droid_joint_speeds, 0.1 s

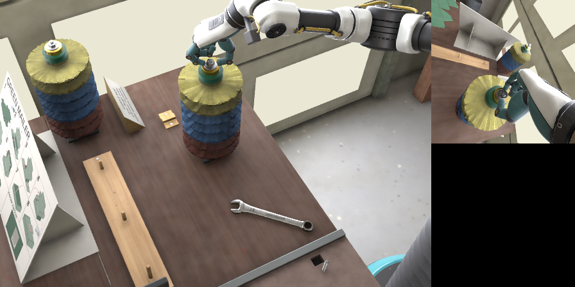R joints 26 62 87 46 -80 21, 476 -614 321, -1 -1 -100, 90 -45 -1, 13, tips 18 27 107, 18 67 108, 6 44 74, -10 40 65, -22 40 57. Torso joints 392. Base. Camera 865 201 1242, -26 -53 -81, -90 44 0

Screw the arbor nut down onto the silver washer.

[0.61, -0.12, -0.71, 0.91, -0.29, -2.13, 0.87, 0.000, 0.000, 0.000, 0.000, 0.000, 0.000, 0.000, 0.000, 0.000, 0.000, 0.000, 0.000, 0.007, -0.001, 0.015, 0.000, 0.000, 0.000, 0.00]
